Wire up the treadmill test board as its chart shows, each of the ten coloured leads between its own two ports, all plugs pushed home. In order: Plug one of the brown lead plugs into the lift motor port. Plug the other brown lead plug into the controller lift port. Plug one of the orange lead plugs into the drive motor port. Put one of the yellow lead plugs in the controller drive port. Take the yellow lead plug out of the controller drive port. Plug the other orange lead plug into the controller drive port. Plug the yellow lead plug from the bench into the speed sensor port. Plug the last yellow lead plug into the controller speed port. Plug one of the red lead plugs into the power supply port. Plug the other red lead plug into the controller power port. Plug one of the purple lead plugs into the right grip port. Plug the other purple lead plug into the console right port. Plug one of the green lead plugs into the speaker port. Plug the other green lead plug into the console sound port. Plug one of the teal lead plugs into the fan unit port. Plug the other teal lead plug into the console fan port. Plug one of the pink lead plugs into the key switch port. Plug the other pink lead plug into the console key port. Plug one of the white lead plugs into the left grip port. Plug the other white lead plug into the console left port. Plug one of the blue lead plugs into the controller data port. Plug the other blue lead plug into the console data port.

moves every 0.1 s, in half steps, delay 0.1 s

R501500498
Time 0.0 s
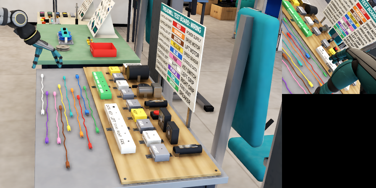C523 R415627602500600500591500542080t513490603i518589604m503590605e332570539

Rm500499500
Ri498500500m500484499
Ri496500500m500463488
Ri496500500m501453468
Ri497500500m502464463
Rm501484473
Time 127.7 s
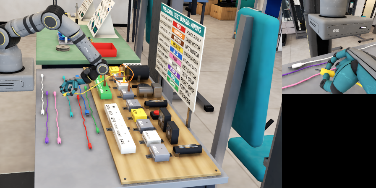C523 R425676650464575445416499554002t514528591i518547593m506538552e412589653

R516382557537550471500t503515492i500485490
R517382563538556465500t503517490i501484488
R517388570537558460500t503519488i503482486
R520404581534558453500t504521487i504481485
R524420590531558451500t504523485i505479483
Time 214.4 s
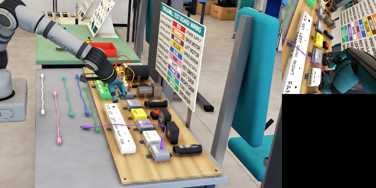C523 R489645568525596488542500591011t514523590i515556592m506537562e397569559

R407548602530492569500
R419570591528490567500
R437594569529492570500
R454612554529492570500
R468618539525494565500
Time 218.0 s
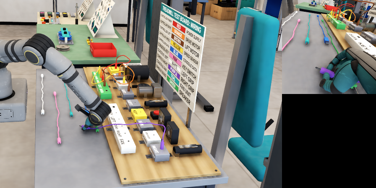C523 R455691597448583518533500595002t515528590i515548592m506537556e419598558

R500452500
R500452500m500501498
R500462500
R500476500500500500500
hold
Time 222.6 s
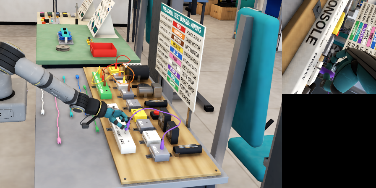C523 R500674572578548459547500588002t514528590i519547592m506538552e399601537

R494508498
R489506498t503510495i499490493m500500501
R488504497
R489504498t504512494i500488491
R494504498t503514493i500486490
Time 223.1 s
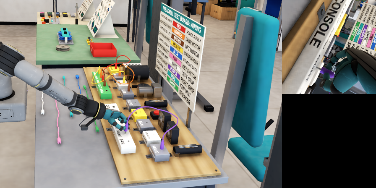C523 R499675572578546458547500588002t515528590i518548592m506538553e399602537

Rt503516491i502484488
R500502500500500500500t503519489i503483487
Rt504521487i504481485
hold
hold
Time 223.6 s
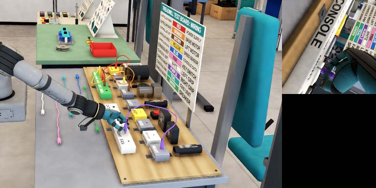C523 R499676572578546458547500588002t515528590i516548592m506538553e399602536

hold
R499506502
R499512502
R499520502
R499524502
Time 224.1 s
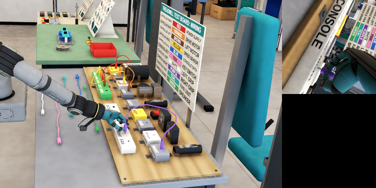C523 R498676572578546458547500588002t515528591i515548592m506538553e399603536

R499524502
R499524502
hold
R499510502
R499504502e498504499
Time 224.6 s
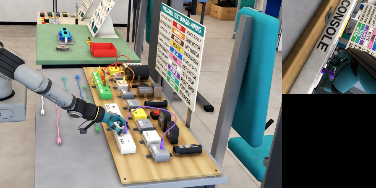C523 R499679572579546458547500588002t514528590i515548592m506538553e400605536

R499500502e497502498
R501498503e497502498
hold
hold
hold
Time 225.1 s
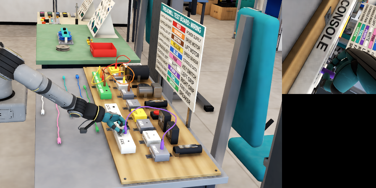C523 R499679572578546458547500588002t515528590i515548592m506538553e399605536

R499496502t504516491i504484489
Rt501506498i501494497
R499494502t500499500i500501500
Rt500499500
R494492506t500498500i500502500
R483486508t500497500i500503500
R461464509t499494500i499507500m500500501
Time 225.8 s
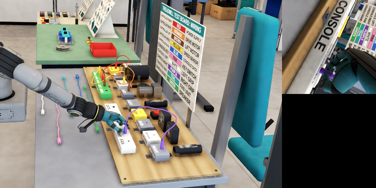C523 R498678573578546458547500588005t515526591i515549592m506538553e399604536

R444440503i499507499m500499505
R433412491t499498500m500498506e428414497
R437392477m500499506e409406502
R467380458i500501500m500500505e409412509
R502380444e424430516
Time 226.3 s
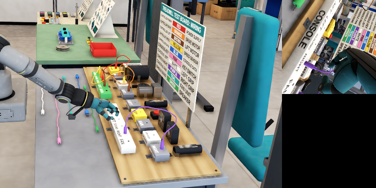C523 R488665572578546458547500588012t514522591i514556591m506536559e389591535

R525398445
R530422453
R521452471
hold
hold
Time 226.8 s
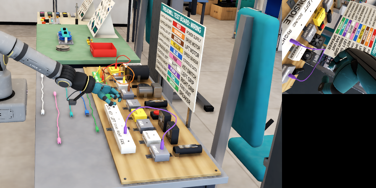C523 R490645562578546458547500588012t514522591i514557591m506537562e378581538

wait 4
R502502501
hold
hold
hold
R500500504500496507500t501501499
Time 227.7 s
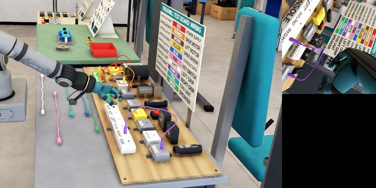C523 R490645562578546458547500588012t514522591i514557591m506537562e378581538

R496498510499488516500t501503499i500497499
R490496520497478531500t501500500i500500501
R485496528495468546500t500502499i500498499
R482494536492460558500t500499500i500500501
R479494541491456567500
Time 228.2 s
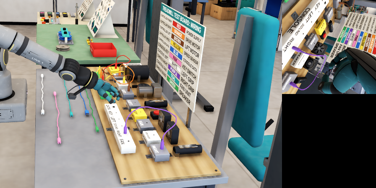C523 R488645565573559467534509593010t515524590i514555591m506537562e378578540

R480494544490456572500t500499501
R480494544488458575500
R480494547487460577500
R480494547484460578500
R481496549483460576500
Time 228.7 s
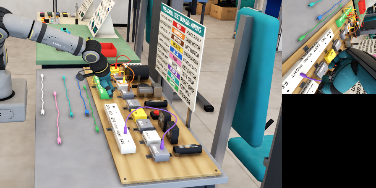C523 R483645575543588479495525597011t515523591i514556592m506537562e390575547

R480500551481458575500
R478506554481456575500
R475512558482454574500
R470520559482450569500
R465526559483446565500
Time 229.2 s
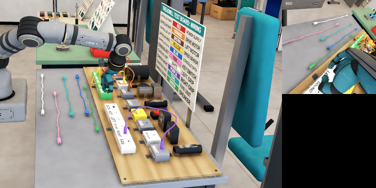C523 R476645585500597474452523585011t515523591i514555592m506537562e413584561

R463532552486446555500
R464536546491446549500
R464542539492444542500e534532592
R467552534493438538500e524514619
R472560530492432531500e514504632
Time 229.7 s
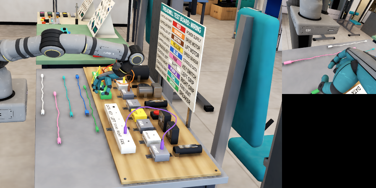C523 R468653595477589461418504557011t515523591i514555592m506537562e427597578

R483566527490426524500e508520619
R492570524485422516500
R498574525479422508500
R500574526472426499500
R497574527470436491500
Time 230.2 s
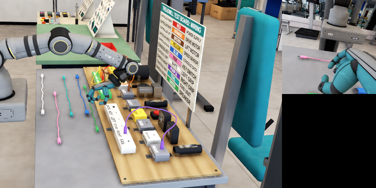C523 R465665599488582444401494513011t515523591i514555592m506537562e429601601

R494572525474448488500
R493562519481464488500
R494546513489478491500
R496526507
hold
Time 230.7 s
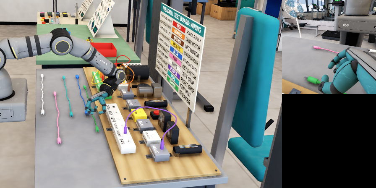C523 R465680604516571431403500477011t515523591i514555592m506537562e427604612

R500502500500500500500
hold
hold
R501508484502500489500
R503520469504502479500
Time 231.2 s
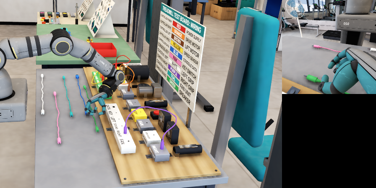C523 R465680604516571431403500477011t515523591i514555592m506537562e427605612

R506532449507502467500
R508540442509502463500
R510540450508502469500
R509538463506502480500
R504530479
